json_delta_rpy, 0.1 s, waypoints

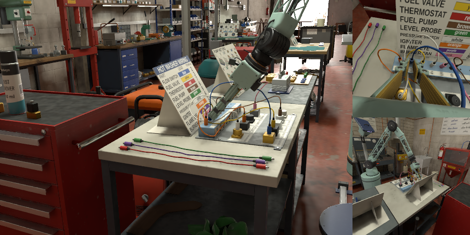R 660 -508 945, 14 -61 -78, -97 -23 0, 13. Base. Camera 1791 190 1315, -75 -59 -28, -61 79 -3

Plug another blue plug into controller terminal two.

{"arm": {"position": {"x": 0.1, "y": 0.0, "z": -4.5}, "rotation": {"roll": 0.7, "pitch": -0.1, "yaw": 0.2}, "grip": 0.00}, "base": {"forward": -0.4, "left": 0.4, "turn_left": 0.0}}
